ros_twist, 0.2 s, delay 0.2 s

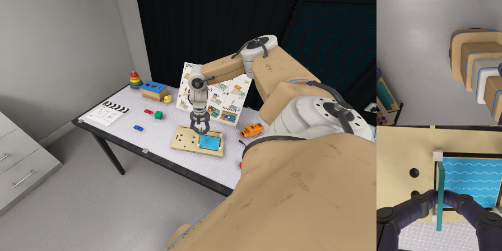R 347 -487 831, -4 -8 -100, -88 -47 7, 0, tips 0 -7 145, 0 8 146. L 404 355 1135, 0 0 -100, 0 -100 0, 126, tips 0 75 146, 0 -74 147. Base. Head -50 45. Camera 73 -63 1383, 45 -54 -71, -77 -64 0

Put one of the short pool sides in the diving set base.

right_twist: {linear: {x: 0.000, y: 0.000, z: 0.000}, angular: {x: 0.00, y: 0.00, z: 0.00}}
right_gripper: {position: 0.000}
right_thumb: {thumb_x: 0.000, thumb_y: 0.000, thumb_z: 0.000}
right_index: {index_x: 0.000, index_y: 0.000, index_z: 0.000}
left_twist: {linear: {x: 0.000, y: 0.000, z: 0.000}, angular: {x: 0.00, y: 0.00, z: 0.00}}
left_gripper: {position: 0.126}
left_thumb: {thumb_x: 0.000, thumb_y: 0.000, thumb_z: 0.000}
left_index: {index_x: 0.000, index_y: 0.000, index_z: 0.000}
cmd_vel: {linear: {x: 0.000, y: 0.000}, angular: {z: 0.00}}
head: {pan: 0.00, tilt: 0.00}
